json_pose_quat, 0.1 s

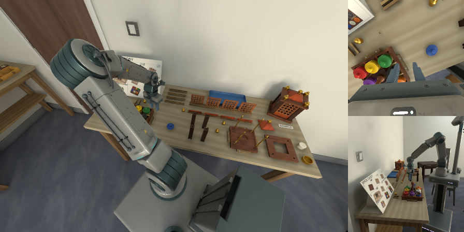R 385 -285 133, 0 0 -100, -100 0 0, 36. Base. Head -55 52. Camera -33 89 743, 36 -50 -79, -82 -58 0
{"arm": {"position": [0.385, -0.285, 0.133], "rotation": [0.001, -0.706, 0.708, 0.001], "gripper": 0.036}, "base": [0.000, 0.000, 0.000], "head": [-0.953, 0.907]}

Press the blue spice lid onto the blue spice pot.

{"arm": {"position": [0.333, -0.289, 0.118], "rotation": [-0.001, -0.706, 0.709, 0.003]}}
